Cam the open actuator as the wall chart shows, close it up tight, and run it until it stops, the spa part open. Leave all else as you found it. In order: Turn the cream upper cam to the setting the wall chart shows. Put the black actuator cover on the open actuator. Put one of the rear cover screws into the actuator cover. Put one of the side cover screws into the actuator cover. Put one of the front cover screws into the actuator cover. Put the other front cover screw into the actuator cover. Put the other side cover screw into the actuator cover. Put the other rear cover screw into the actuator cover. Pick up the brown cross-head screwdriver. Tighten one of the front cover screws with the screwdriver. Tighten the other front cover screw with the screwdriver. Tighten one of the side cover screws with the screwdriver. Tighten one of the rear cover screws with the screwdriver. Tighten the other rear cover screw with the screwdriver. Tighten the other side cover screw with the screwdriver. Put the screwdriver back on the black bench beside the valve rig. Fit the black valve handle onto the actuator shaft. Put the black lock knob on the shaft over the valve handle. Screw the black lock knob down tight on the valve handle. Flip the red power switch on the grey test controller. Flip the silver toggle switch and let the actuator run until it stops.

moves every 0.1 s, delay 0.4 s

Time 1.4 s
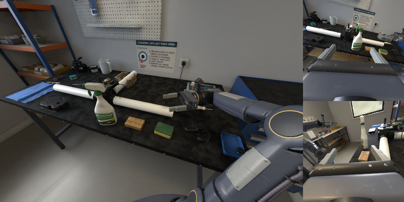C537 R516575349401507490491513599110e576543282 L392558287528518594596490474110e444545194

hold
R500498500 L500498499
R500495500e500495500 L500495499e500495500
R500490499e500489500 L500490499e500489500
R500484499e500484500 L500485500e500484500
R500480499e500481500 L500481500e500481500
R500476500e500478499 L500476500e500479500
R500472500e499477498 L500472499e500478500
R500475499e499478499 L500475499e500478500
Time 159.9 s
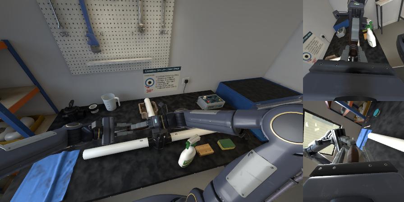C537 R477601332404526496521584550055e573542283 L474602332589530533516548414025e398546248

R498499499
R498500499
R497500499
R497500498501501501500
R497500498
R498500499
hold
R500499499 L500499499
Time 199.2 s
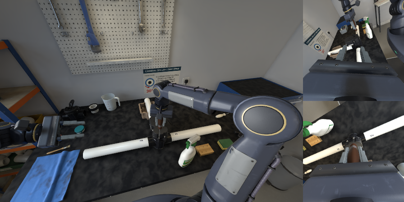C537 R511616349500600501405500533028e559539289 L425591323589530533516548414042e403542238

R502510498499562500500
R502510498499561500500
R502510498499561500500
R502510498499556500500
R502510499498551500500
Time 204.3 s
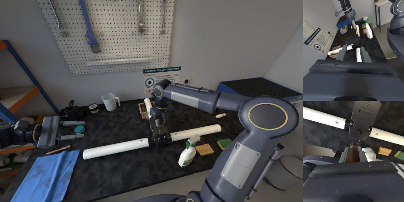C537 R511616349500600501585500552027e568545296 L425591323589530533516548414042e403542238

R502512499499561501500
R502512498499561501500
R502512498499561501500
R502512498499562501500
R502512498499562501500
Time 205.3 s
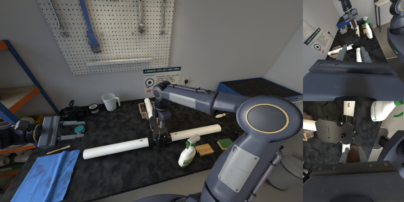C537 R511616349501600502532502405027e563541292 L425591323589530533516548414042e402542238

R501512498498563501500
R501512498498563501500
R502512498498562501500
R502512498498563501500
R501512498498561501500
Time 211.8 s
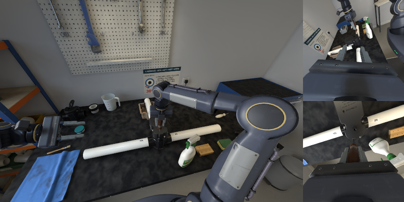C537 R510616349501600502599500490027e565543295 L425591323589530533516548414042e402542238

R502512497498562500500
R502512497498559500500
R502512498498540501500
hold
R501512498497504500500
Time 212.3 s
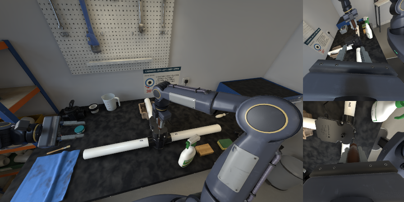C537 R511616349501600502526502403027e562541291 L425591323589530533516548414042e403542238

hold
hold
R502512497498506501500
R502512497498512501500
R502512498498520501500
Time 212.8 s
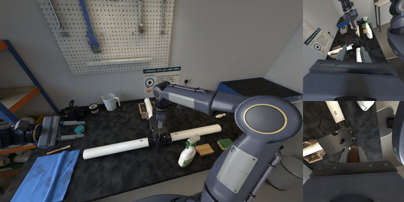C537 R511616349501600502491502400027e561540291 L425591323589530533516548414042e403542238

R501512498497526500500
R501512498497530500500
R501512497498531500500
R501512497498530501500
R501512498498530501500
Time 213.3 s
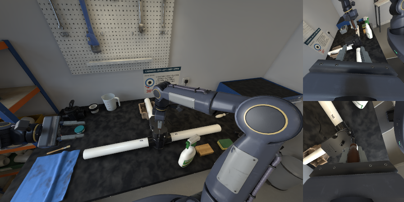C537 R511616349500600502472502404027e561540290 L425591323589530533516548414042e403542238

R501512498498531501500
R501512498498531501500
R501512498498530501500
R501512498498530501500
R501512498498530501500
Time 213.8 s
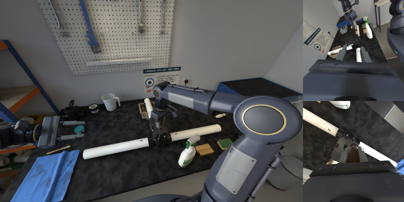C537 R511616349500600501424501435027e559539290 L425591323589530533516548414042e403542238

R501512498498530501500
R501512498498530501500
R501512498498531500500
R501512498498531500500
R501512498498530501500
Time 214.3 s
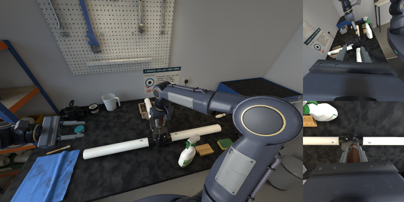C537 R511616349500600501403500476027e558539289 L425591323589530533516548414042e403542238

R501512498498531501500
R501512498498530501500
R501512498498530500500
R501512498498528500500
R501512498499519500500
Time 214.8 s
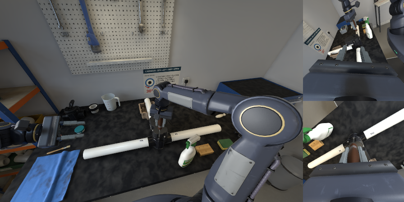C537 R511616349500600501404499528027e557538288 L425591323589530533516548414042e403542238

hold
R502512498498503501500
hold
hold
R501512498498506500500
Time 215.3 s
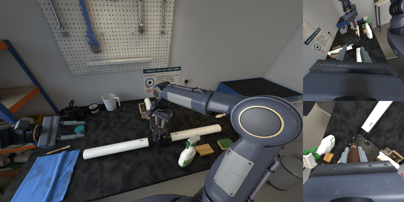C537 R511617349500600502423499564027e556538287 L425591323589530533516548414042e403542238

R501512498498512500500
R501512498498520500500
R501512498498526500500
R501512498498528500500
R502512498498529500500
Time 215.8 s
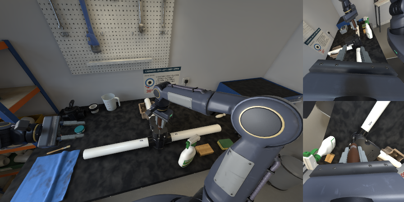C537 R511617349500600501427499568027e556538287 L425591323589530533516548414042e403542238

R502512498498530500500
R501500500500500500500
hold
hold
hold
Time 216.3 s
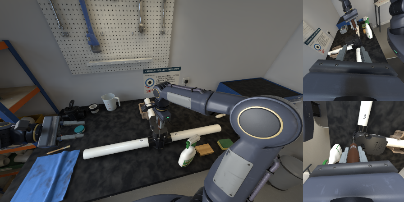C537 R511616348500600502467498595027e555537286 L425591323589530533516548414042e403542238

hold
R501501499
R502506499500502500500
R503511499499505500500
R503512499499513500500
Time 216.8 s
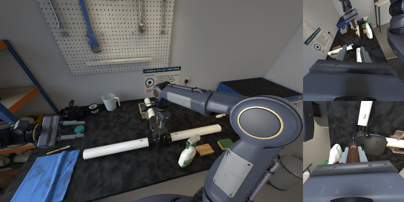C537 R510616348500600501458499591027e555537286 L425591323589530533516548414042e403542238

R502512499498522500500
R502512499498528500500
R502512499499528500500
R502512498499520499500
hold
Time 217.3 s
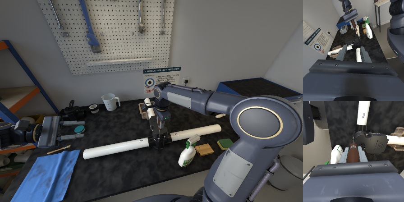C537 R511617349499600501473499596027e555537287 L425591323589530533516548414042e403542238

hold
R503512499
hold
R503512499499505500500
R503512499499515500500
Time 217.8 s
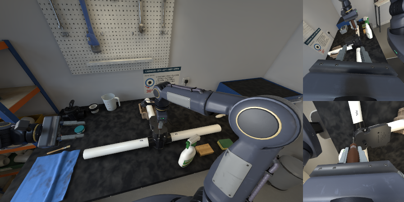C537 R511617349499600501497499600027e554537286 L425591323589530533516548414042e403542238

R502512499499521499500
R502512499499516499500
hold
hold
hold
hold
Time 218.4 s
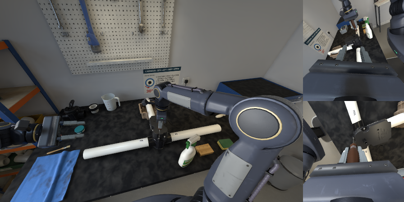C537 R511616349499600501512499599027e554537286 L425591323589530533516548414042e403542238

hold
R502497499499501500500
R501482499500499500500
R502467500501490500500
R504463499501479500500
R505476499501464499500
R504490500500452499500
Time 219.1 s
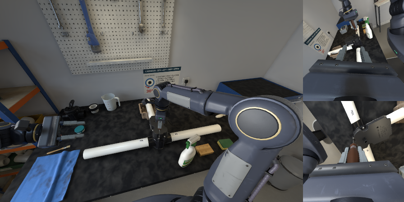C537 R511615348499600501517499599027e554537284 L425591323589530533516548414042e403542238

R503498500500446499500
R502499500500444499500
R503499499501443499500
R504499500500442499500
R504499500500442499500
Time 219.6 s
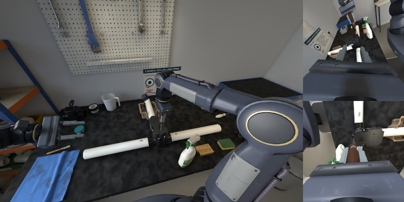C537 R512604349499600502469498595027e556537283 L425591323589530533516548414042e403542238

R504499500500444499500
R504499500500443500500
R504499500500443500500
R504500500501444499500
R504500500501443499500
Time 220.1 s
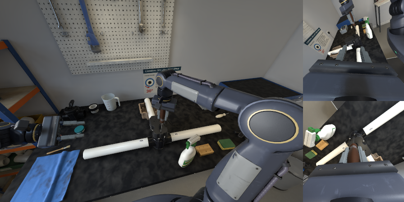C537 R513603349499600501403499523027e558537284 L425591323589530533516548414042e403542238

R504500500500442499500
R505499500500442499500
R504499500501444500500
R504500500501443500500
R504500500500442499500
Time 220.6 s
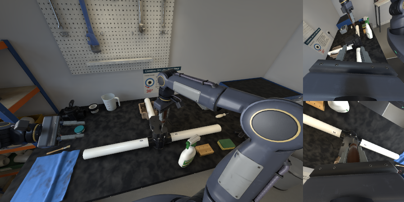C537 R515603349499600501430500429027e560538285 L425591323589530533516548414042e403542238

R503500500500443499500
R503500500500444500500
R503500499500443500500
R504500499501442500500
R503501499501443500500
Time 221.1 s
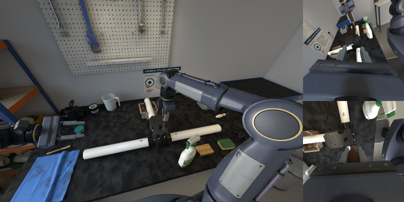C537 R517603350500600500527500404027e562539286 L425591323589530533516548414042e403542238

R503501500500443499500
R503501500500446499500
R504506500500460500500
R505512500500475500500
R504515500500488500500
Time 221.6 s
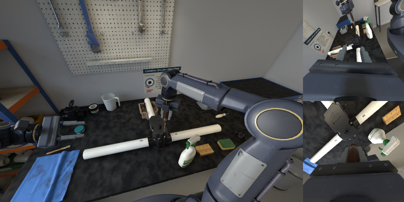C537 R518604350500600501596501473027e564540286 L425591323589530533516548414042e403542238

R502512499
R501507499
hold
hold
hold
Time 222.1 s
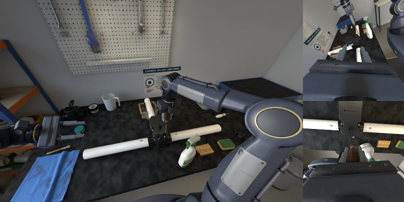C537 R520609351500600500594500535027e566541288 L425591323589530533516548414042e403542238

hold
hold
hold
R501499499500499500500
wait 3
R500505498
R500510498501501501500
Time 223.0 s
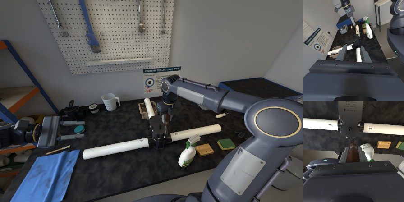C537 R520610351500600500593500535027e566541288 L425591323589530533516548414042e403542238

R501512498
R501509498500504501500
R501508499500524500500
R501508499500546500500
R501509499499558500500
R501509499499560500500
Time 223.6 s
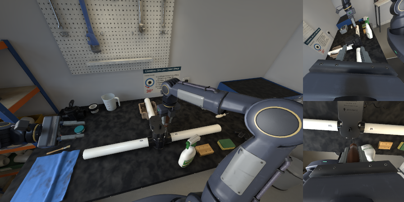C537 R520614351499600501594500533027e566541288 L425591323589530533516548414042e403542238

R502509498499562500500
R502509498500562500500
R502509498499562500500
R502509498499561500500
R502509498499562501500
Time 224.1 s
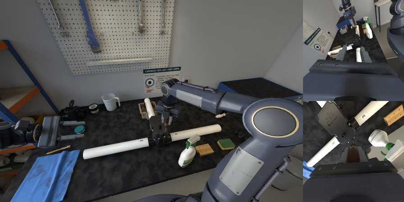C537 R520614351501600501582500443027e564540288 L425591323589530533516548414042e403542238

R502509497499563500500
R502509498499562500500
R502509498498561500500
R502509498498561501500
R501509498499562500500
